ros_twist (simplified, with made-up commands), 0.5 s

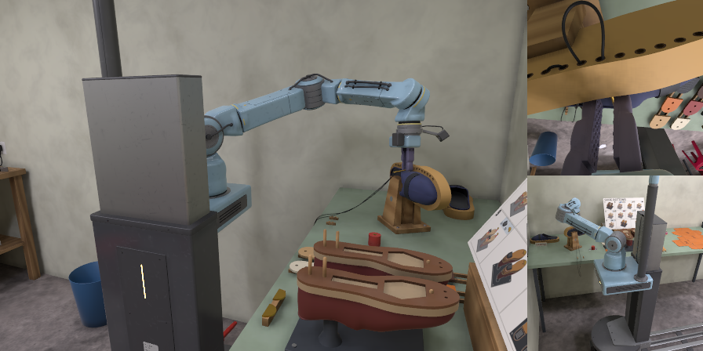R 228 -573 1000, -14 -5 -99, -86 -49 14, 12. Base. Camera -826 -557 1222, 90 36 -24, 37 -93 -2

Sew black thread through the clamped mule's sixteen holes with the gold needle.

twist: {linear: {x: 0.000, y: 0.000, z: 0.000}, angular: {x: 0.00, y: 0.00, z: 0.00}}
gripper: {position: 0.000}
cmd_vel: {linear: {x: 0.000, y: 0.000}, angular: {z: 0.000}}
